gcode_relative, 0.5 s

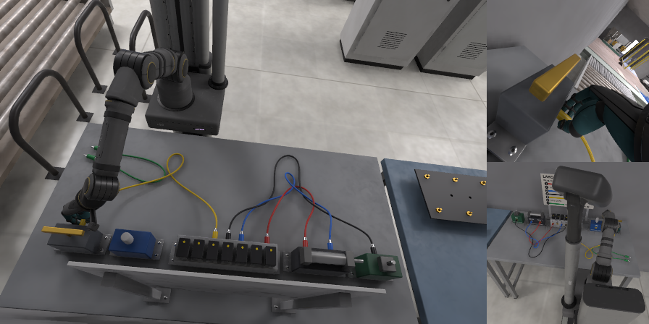R 597 -162 52, 14 0 -99, -2 -100 0, 10, tips 10 29 104, 20 51 105, 4 51 105. Base. Camera 805 242 825, -52 6 -85, -6 99 11

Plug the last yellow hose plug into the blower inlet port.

G91 G1 X2.5 Y-2.8 Z0.9 A0.0 B0.0 C0.0 S0.0
M100 (thumb) 1.1 -0.2 0.5
M100 (index) -0.6 -0.7 -1.6
